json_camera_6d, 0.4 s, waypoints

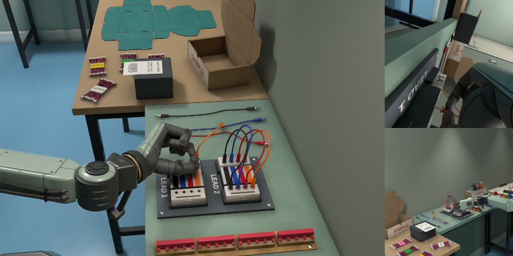R 14 60 829, 92 12 37, -20 -68 71, 0, tips 22 42 129, 26 63 131, 9 54 77, -13 51 68. Base. Camera 633, 1 -77 -64
{"arm": {"position": [0.014, 0.060, 0.829], "rotation": [-0.342, 0.724, 0.599, -0.198, -0.679, 0.707], "gripper": 0.000, "thumb": [0.022, 0.042, 0.129], "index": [0.026, 0.063, 0.131], "middle": [0.009, 0.054, 0.077], "ring": [-0.013, 0.051, 0.068]}, "base": [0.000, 0.000, 0.000]}

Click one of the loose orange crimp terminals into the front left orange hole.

{"arm": {"position": [0.012, 0.064, 0.831], "rotation": [-0.343, 0.724, 0.598, -0.198, -0.678, 0.708], "gripper": 0.000, "thumb": [0.024, 0.048, 0.127], "index": [0.026, 0.057, 0.127], "middle": [0.009, 0.054, 0.077], "ring": [-0.013, 0.051, 0.068]}, "base": [0.000, 0.000, 0.000]}
